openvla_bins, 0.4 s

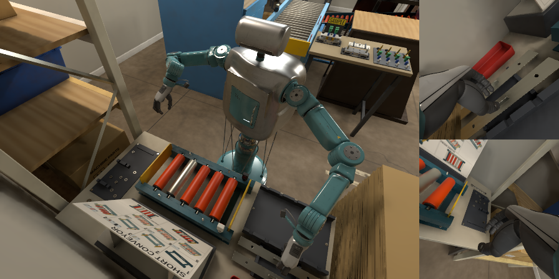R -237 -159 1065, -1 64 77, -77 49 -42, 34, tips 15 23 124, 21 71 125, 4 72 125. L 277 461 765, -2 65 76, 48 -67 57, 26, tips 15 -26 124, 21 -67 125, 5 -67 125. Base. Camera 941, 1 -65 -76

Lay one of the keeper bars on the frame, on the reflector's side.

128 128 128 128 128 128 90 128 128 128 128 128 128 128 128 128 128 133 135 128 128 128 68 128 128 128 128 128 128 128 128 128 128 128 128
